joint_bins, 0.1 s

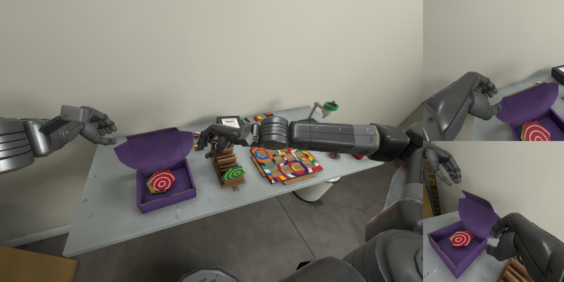R joints 87 74 -94 129 55 -25 63, 431 -145 167, 13 55 -82, 90 28 33, 23, tips 15 28 124, 21 66 126, 4 66 125, -12 66 122, -28 69 110. L joints 134 47 -125 127 -133 46 -71, 488 103 262, 30 -36 -88, -95 -1 -32, 23, tips 15 -28 124, 21 -66 125, 4 -66 125, -12 -66 121, -27 -68 110. Torso joints 291. Base. Camera 90 -31 546, 68 -27 -69, -36 -93 1

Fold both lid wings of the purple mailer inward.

129 126 133 128 127 117 145 62 128 128 128 128 128 128 128 128 128 128 128 128 128 128 128 126 131 126 118 143 116 120 62 128 128 128 128 128 128 128 128 128 128 128 128 128 128 128 128 128 128 128
